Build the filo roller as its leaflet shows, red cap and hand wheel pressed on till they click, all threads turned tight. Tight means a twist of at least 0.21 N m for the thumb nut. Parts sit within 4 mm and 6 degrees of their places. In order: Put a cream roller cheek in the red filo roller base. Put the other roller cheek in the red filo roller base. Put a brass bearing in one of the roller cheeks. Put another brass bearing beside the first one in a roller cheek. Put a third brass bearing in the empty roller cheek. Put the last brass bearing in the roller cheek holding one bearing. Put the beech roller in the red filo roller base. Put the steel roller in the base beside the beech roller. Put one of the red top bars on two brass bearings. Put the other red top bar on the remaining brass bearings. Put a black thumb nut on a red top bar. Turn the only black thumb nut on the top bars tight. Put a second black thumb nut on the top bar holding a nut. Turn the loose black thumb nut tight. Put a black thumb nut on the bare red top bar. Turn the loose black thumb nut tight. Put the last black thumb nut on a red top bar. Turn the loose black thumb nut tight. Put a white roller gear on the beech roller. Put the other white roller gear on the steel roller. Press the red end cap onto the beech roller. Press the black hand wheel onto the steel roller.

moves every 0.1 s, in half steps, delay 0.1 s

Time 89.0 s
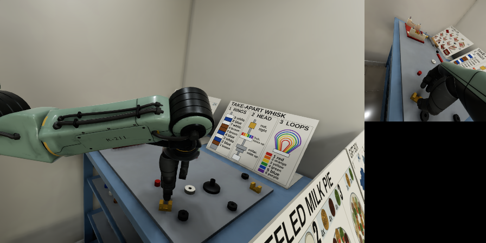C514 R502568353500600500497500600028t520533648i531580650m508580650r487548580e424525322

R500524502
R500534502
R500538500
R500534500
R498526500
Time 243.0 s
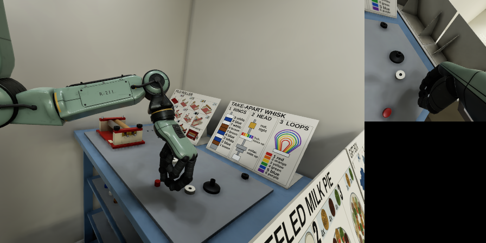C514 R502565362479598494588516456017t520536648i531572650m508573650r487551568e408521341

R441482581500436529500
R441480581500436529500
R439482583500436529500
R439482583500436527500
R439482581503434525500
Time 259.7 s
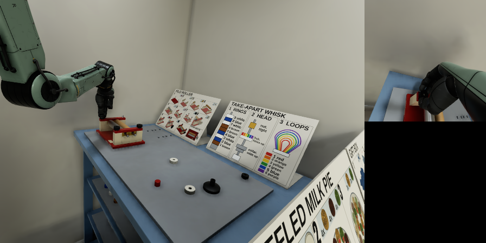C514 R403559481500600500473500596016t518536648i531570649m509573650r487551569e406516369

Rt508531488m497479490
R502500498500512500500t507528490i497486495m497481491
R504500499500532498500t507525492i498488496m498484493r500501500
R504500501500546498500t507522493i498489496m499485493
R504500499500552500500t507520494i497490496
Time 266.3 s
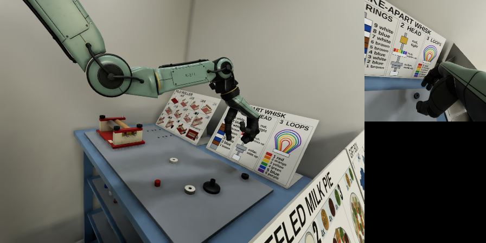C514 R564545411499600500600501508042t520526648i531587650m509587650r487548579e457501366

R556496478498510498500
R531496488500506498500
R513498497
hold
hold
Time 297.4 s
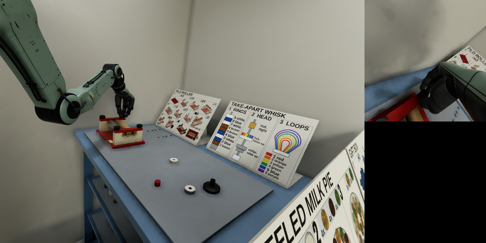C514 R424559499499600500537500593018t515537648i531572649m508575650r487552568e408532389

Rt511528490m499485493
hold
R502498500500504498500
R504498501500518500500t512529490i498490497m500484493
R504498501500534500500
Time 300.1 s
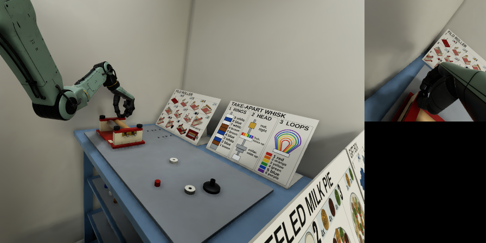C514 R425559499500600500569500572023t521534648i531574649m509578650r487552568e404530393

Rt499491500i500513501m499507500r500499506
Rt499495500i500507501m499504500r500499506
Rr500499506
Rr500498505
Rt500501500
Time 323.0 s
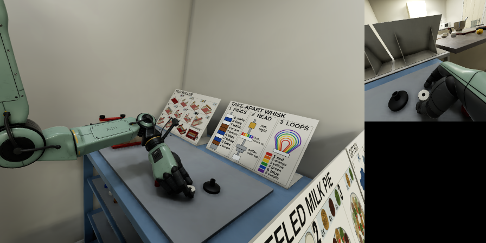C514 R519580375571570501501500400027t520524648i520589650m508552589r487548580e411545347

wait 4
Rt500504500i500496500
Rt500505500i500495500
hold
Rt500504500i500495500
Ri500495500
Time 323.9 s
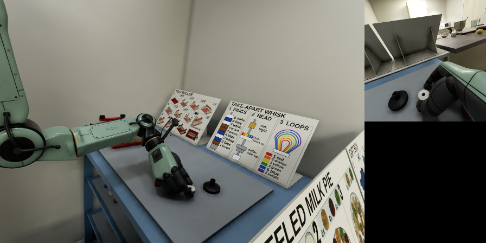C514 R519580375571571501501500400021t520528648i520585650m508552589r487548580e411545347

Rt499503500i500495500
Rt499503500i500495500
Rt500504500i501495500
Rt500502499i501496499
Rt500508498i501491497m500500497r500500497
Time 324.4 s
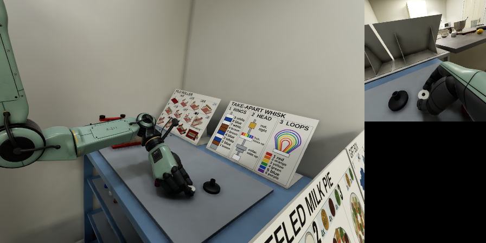C514 R519580375571570501501500400016t520531649i520579651m508552589r487548580e411545347

Rt501514496i502485495m500500496r500500496
Rt501510498i501491498
Rt501508499i501494499m500500496r500500497
Rm500500496r500500497
Rm500500496r500500497
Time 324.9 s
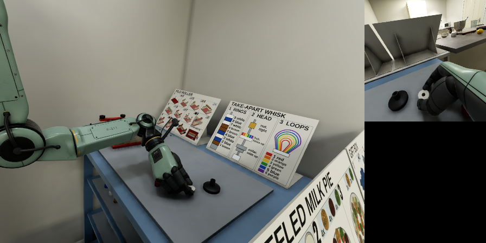C514 R519580375571571501501500400015t520532648i521578650m508552585r487548575e411545347

Rm500500496r500501497
Rm500500496r500501497
R500490500
R500472500m500501497r500501497
R494456507503500503500
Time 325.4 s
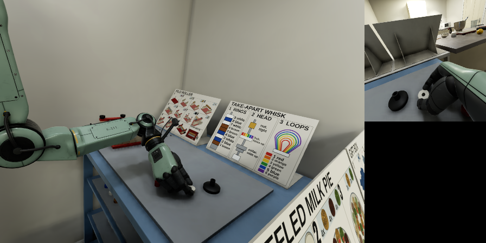C514 R518579375571571501501500400015t520532649i521578650m508552579r487550571e411545347

R482448517510500508500
R465456531521498515500t501508498i501492498m500501499r500501498
R447474548532496523500t501510497i501490497
R431488561541496529500t501512497i501488497
R426490568547494531500t501514496i502486496
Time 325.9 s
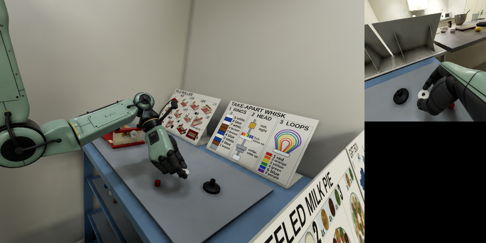C514 R508569385560578517502520402015t520532648i520578650m508554576r487551567e411545348

R421492569551490530500t501516496i502485496
R419494568556488527500t502518495i503483495
R419494568556490527500
R419494568555492530500t503518496i503482495
R421496571552492536500
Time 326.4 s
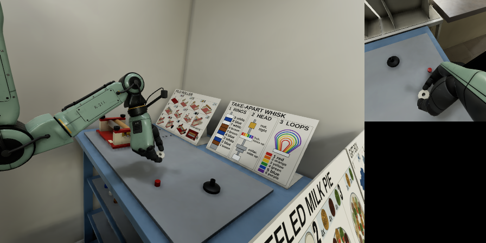C514 R488567403541574554499560420014t520533648i521578650m508554576r487551567e407545343

R421496573546492541500
R421498573544490544500
R421500573541490546500
R426506568540490542500
R431514561538492533500
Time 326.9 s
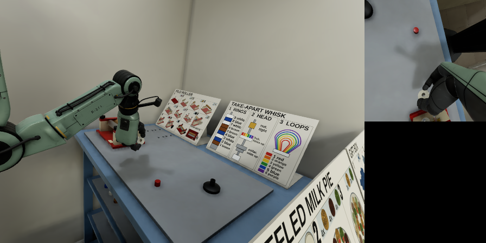C514 R465565425512554584476583450014t520532649i521577650m508554576r487551567e404546341

R447520548530494523500
R467526530515496514500
R484520515507498506500
R495510505
hold
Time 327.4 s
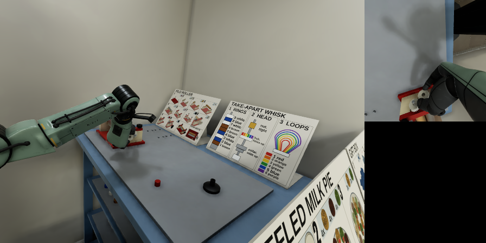C514 R452569436500536593463587467014t520532649i521577650m508554576r487551567e400546337

hold
R498502502505498505500
R496504507510496508500
R494502511509496506500
R489502512
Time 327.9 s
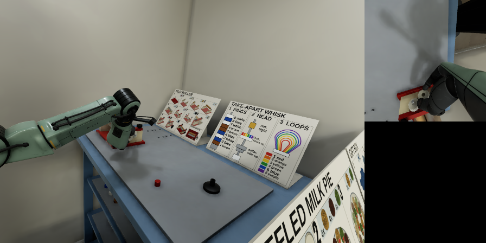C514 R452569437498532595460587470014t520532649i521577650m508554576r487551567e400546337

R486500515
R486500517
R486500517
R489500514
R494500509
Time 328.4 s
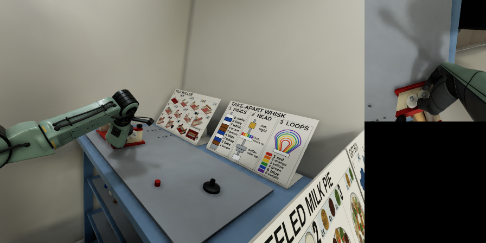C514 R448569442497530595460587471014t520532649i521577650m508554576r487551567e401546337

hold
hold
hold
Rt502510498i501491498
Rt500499500i500499500
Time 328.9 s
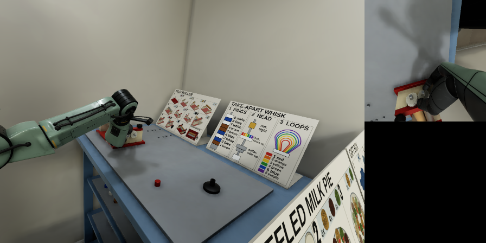C514 R448569442497530595460587471014t520532649i521577650m508554576r487551567e401546337

Ri500501500
hold
Rt500500499i500501500
Rt500499500
Rt500495500i499505500m500500501r500500501
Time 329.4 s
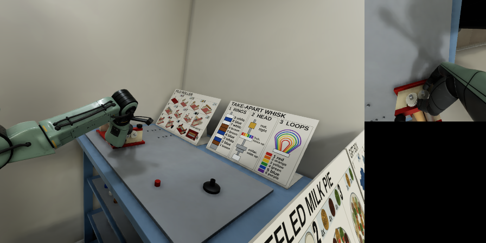C514 R448569442497530595460587471018t520530649i521580650m508554576r487551567e401546337

Rt500494500i499508499m500499506r500498506
Rt500496500i499506499m500498509
Rt500499500i499504500m500498509r500499506
Rt500501500i500501500m500500507r500499507
Rm500500503r500499506
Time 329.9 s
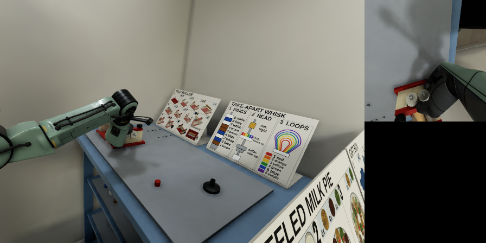C514 R448569442497530595460587471025t520525648i520586649m508552585r487549573e401546337

R506500493i500500501m500500503
R519500478i500499500r500500502
R528488467496502499500
R526464467493502496500
R527462461483502486500
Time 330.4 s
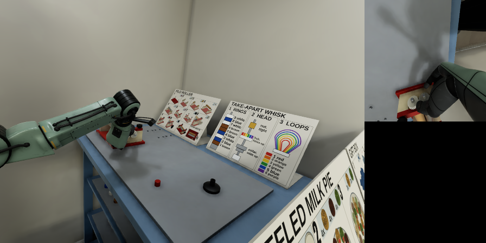C514 R451569438497532595460586470024t520526648i520586650m508552589r487548580e401546337

R532482450469504475500
R536498440462506467500
R537504432460508460500
R538506429458510456500
R538506430459510454500
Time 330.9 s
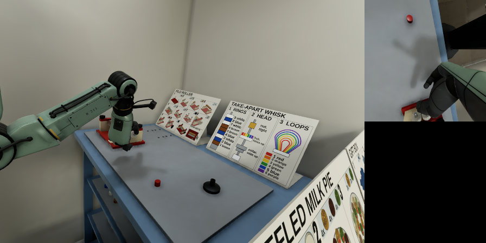C514 R460565423512555583479583448024t520526648i520586650m508552589r487548580e401546338

R538506430456508456500
R540506431454506457500
R540508431452506459500
R540510431447510462500
R542510429443512463500
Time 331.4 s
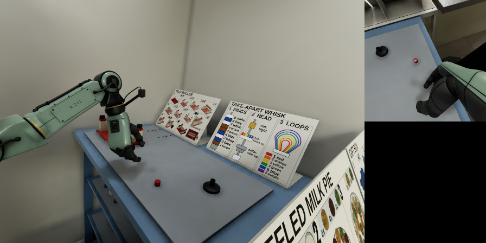C514 R472568402542573554504558419024t520526648i520586650m508552589r487548580e398545333

R542510431440514464500
R541510433441516469500
R534508448452514475500
R523506462465512482500
R513504478480508489500
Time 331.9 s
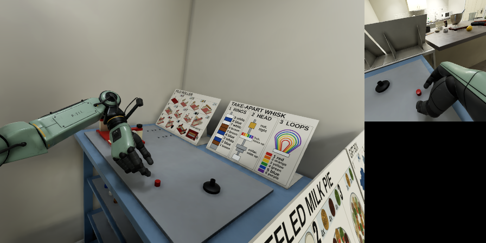C514 R484571382567574509504509401024t520526648i520586650m508552589r487548580e400545334

hold
R500500500
hold
Ri500501500
R506506499t500503500i500497500
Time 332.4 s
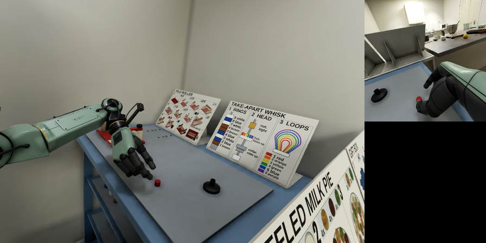C514 R486571379571571501501500400024t520526648i520586650m508552589r487548580e400545335

R512516501i500498500
R516526500t500499500i500501500
R520532500t500501500i500499500
R518530500t500503500i500497500
R515524499t499499500i499501500
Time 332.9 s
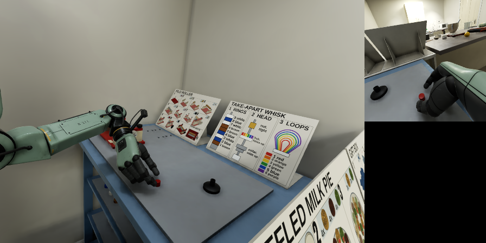C514 R490578379571571501501500400022t520528648i520585650m508552589r487548580e401546336

R508514500t500501500i500499500
Rt500504499i500496499r500500499
Rt500499500i500501500r499500500
Rt500499500i500501500r500500501
Rr500500501
Rt500503500i500497500
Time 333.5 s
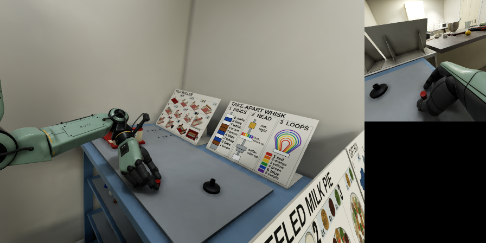C514 R492580379571571501501500400020t520529648i520584650m508552589r486548580e401546337

hold
Rt500504500
Rt500503500i500497500
Rt499503500i500497500
Ri500497500
Rt500503500i501497500
Rt500503500i500497500
Ri500497500
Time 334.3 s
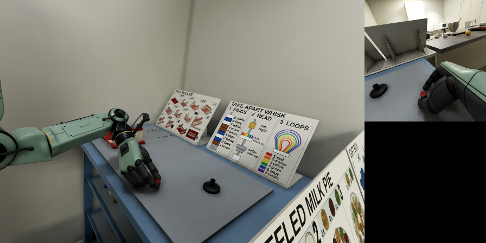C514 R492580379571571501501500400011t519535648i521579650m508552589r486548580e401546337

Rt500503500i500497500
Rt500503500i500497500
Ri500497500
Rt500503500i500496500
Rt500503499i500496499r500500499
Rt502517494i503483494m500501497r500500497
Rt504531488i506471487m500499496r500500496
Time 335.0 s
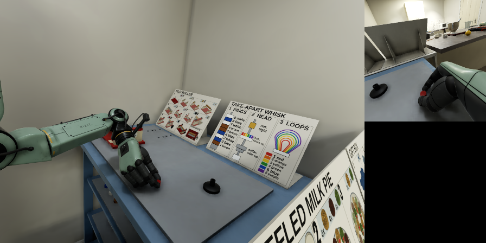C514 R492580379571571501501500400005t520539649i521574650m508552589r486548580e401546337

Rt505536484i507466484m500500496
Rm500500496r500500496
Rt504535484m500500496
Ri507466484m500500496r500500497
Rm500500496r500501497
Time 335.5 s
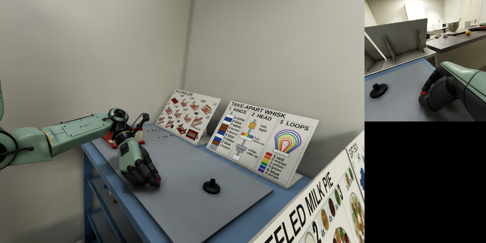C514 R492580379571571501501500400001t520542648i521572649m508552583r486548574e401546337

hold
Rm500500496r500501497
R500488500
R500470500m500501497r500501497
R496454507505498503500
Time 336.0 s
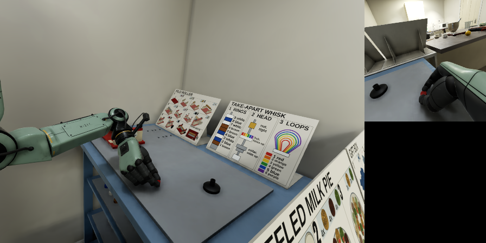C514 R492579379570571501501500400001t519542647i521572649m509552578r486550570e401546337

R489448520513496507500
R481460539528494514500t506534485m500501499r500501499
R473480556540490521500
R467492568550488525500
R463496576555488528500
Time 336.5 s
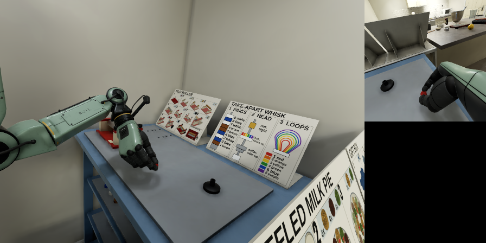C514 R487569388562576519505520402002t518542648i521572649m509554576r486551568e402546338

R460496579558490533500
R462496580555492537500
R462496580551492540500
R462498580548494541500
R464498580545494545500
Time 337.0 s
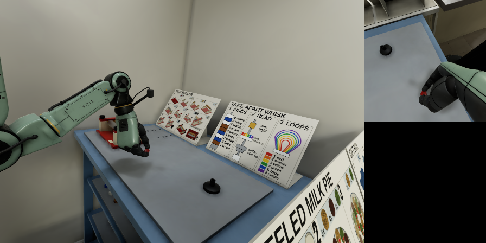C514 R475568411536571561498566425002t519542648i521572649m509554575r486551568e403546340

R464498580543492546500
R462500580544492544500
R462502580546492541500
R466506570544492534500
R473516549530496523500
